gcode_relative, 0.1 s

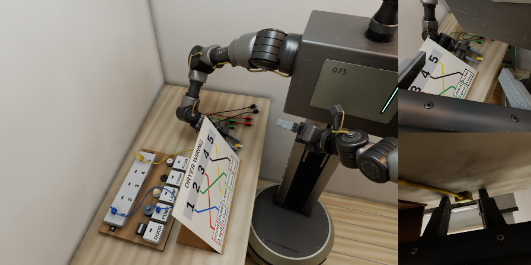R 39 -353 15, -15 79 -60, -98 -19 0, 42. L 188 -128 387, -52 -69 -50, -40 72 -57, 110. Base. Camera 807 -136 1058, -57 -30 -77, -40 91 -6

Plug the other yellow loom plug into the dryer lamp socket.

T1 G91 G1 X0.0 Y0.0 Z0.0 A0.1 B0.2 C0.0 S1.9
